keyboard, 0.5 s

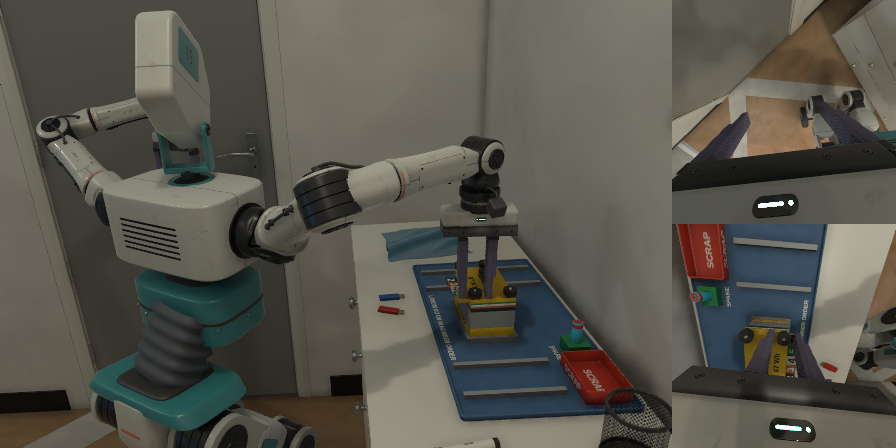R 233 495 884, 0 100 0, -100 0 7, 34. L -487 453 1522, 0 100 0, 86 0 -52, 128. Base. Camera 610, -2 37 93, 100 6 0

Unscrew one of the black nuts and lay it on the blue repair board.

R> e13 x16
